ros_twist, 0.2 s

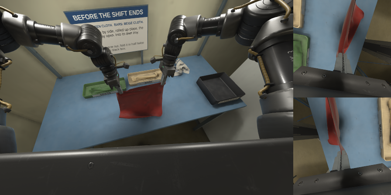R 521 -123 209, -22 14 -97, 96 19 -19, 2. L 468 131 207, -16 -17 -97, -96 -19 19, 2. Base. Head -3 57. Camera 120 -4 671, 54 -3 -84, -5 -100 0

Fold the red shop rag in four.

right_twist: {linear: {x: -0.121, y: -0.026, z: 0.143}, angular: {x: -0.08, y: 0.30, z: -0.01}}
right_gripper: {position: 0.000}
left_twist: {linear: {x: -0.118, y: -0.024, z: 0.143}, angular: {x: -0.06, y: 0.31, z: 0.01}}
left_gripper: {position: 0.000}
cmd_vel: {linear: {x: 0.000, y: 0.000}, angular: {z: 0.00}}
head: {pan: 0.00, tilt: 0.00}
